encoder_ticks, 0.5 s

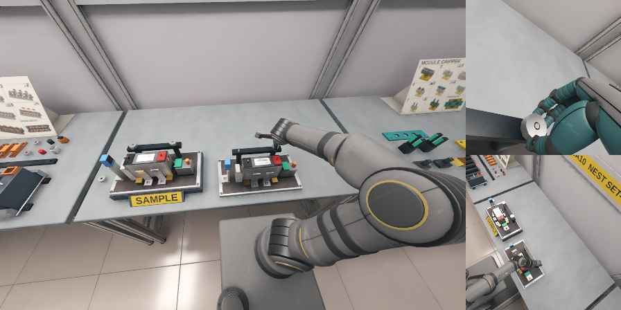R joints 112 20 112 131 -65 38 75, 436 -80 117, 1 1 -100, 84 -54 1, 20, tips 8 22 104, 19 55 105, 3 53 105. Torso joints 518. Base. Head -6 53. Camera 13 151 633, 60 -6 -80, -10 -100 0
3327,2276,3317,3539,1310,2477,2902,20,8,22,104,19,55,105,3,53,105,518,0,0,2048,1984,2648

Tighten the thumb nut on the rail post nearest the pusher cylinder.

3325,2270,3318,3536,1315,2482,2909,28,9,16,104,19,61,105,2,59,105,518,0,0,2048,1984,2648
